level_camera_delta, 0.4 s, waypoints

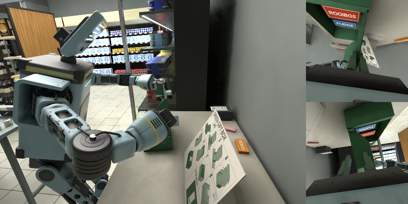R 40 408 764, 6 52 85, -100 4 5, 37. L 52 420 1017, 4 50 -87, 100 -9 -1, 8. Base. Camera 604, -3 35 94, 100 7 0

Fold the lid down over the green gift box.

R492468503478465481463 L469508502500505465498 B500500500
